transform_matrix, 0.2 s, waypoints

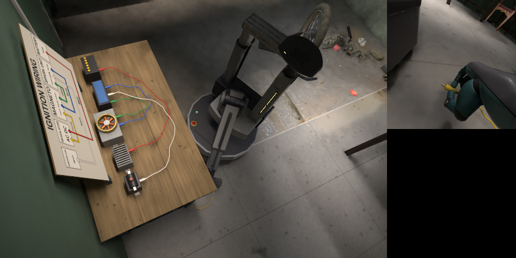R 366 264 60, -11 -15 -98, -53 84 -7, 0, tips 17 38 104, 19 57 103, 7 32 70, -8 29 64, -17 31 57. Base. Camera 977 204 2019, -38 -18 -91, -66 74 14
matrix: -0.838 -0.534 -0.114 0.366 -0.517 0.843 -0.149 0.264 0.176 -0.066 -0.982 0.060; gripper: 0.000; thumb: 0.017 0.038 0.104; index: 0.019 0.057 0.103; middle: 0.007 0.032 0.070; ring: -0.008 0.029 0.064; little: -0.017 0.031 0.057
base: 0.000 0.000 0.000

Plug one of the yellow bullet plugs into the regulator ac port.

matrix: -0.840 -0.531 -0.113 0.366 -0.514 0.845 -0.151 0.264 0.175 -0.069 -0.982 0.060; thumb: 0.020 0.055 0.092; index: 0.023 0.042 0.093; ring: -0.009 0.029 0.063; little: -0.016 0.030 0.058
